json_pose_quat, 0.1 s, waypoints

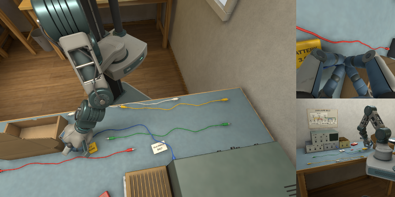R 254 -482 44, -27 -57 -78, -88 -19 45, 8, tips 0 -17 155, 10 0 152, 0 10 152, -14 0 154. Base. Camera 606 -381 664, -33 41 -85, 79 61 -1
{"arm": {"position": [0.254, -0.482, 0.044], "rotation": [0.329, 0.768, -0.546, 0.055], "gripper": 0.008, "thumb": [0.000, -0.017, 0.155], "index": [0.010, 0.000, 0.152], "middle": [0.000, 0.010, 0.152], "ring": [-0.014, 0.000, 0.154]}, "base": [0.000, 0.000, 0.000]}

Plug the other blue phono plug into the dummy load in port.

{"arm": {"position": [0.231, -0.455, 0.046], "rotation": [0.381, 0.728, -0.568, 0.045], "gripper": 0.000, "thumb": [0.000, -0.009, 0.151], "index": [0.003, 0.000, 0.148], "middle": [0.000, 0.002, 0.148], "ring": [-0.002, 0.000, 0.147]}}
